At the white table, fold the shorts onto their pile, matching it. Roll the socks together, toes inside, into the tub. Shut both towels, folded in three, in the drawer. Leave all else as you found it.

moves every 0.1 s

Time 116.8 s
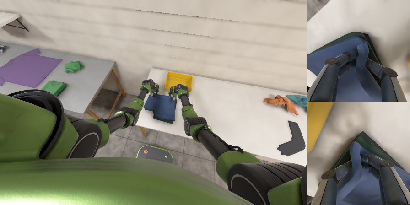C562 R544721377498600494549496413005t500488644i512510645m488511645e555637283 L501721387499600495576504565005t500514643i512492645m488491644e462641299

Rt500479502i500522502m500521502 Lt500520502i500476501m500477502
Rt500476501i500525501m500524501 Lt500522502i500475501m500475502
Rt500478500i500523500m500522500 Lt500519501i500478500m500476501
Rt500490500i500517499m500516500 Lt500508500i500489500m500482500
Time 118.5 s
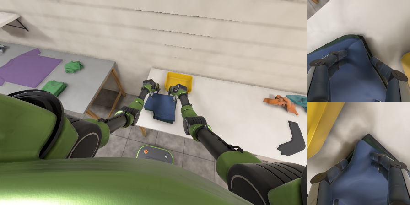C562 R544721381500600500549500413054t500464645i512535647m488537646e554636283 L502721390500600500576500565056t500537645i512464646m488464647e463641299

R500494505 L503493504
R500492504 L502492504
R500491503m500498500 L502491503
R500488501500499500500m500500499 L501488501500501500500m500499499
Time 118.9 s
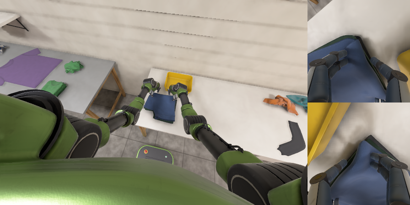C562 R544719382500600500549500413054t500463645i512535647m488534647e554635284 L503719391500600500576500564054t500537645i512464646m488467647e463640300

R500484498500498500500 L500484499500503500500
R501477494500496500500m500501500 L498478495500505500500m500498500
R502471489500494500500m500501500 L495472490500506500500
R503467484500492500500 L493467486500507500500
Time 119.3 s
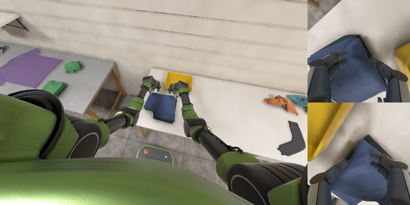C562 R544713381500600500552500415055t500463645i512535647m488535647e554638281 L502713390500600500579500561055t500537645i512464646m488465647e462641298

R504466480500491500500 L492466483500508500500
R507469476500491500500 L491468481500510500500
R510473473500490500500 L490473478500510500500
R514477471500490500500 L489477477500510500500
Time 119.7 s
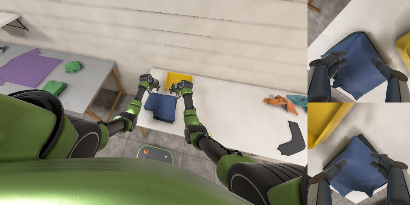C562 R546702374500600501561501421055t500463645i512535647m488535647e556643273 L500702385500600501585500552055t500537645i512464646m488465647e460645292

R515479470499491500500 L489479476500509500500
R516481470499492500500 L489481475499509500500
R517482469499492500500 L489482475499508500500
R515485472499493500500 L489485478499507500500
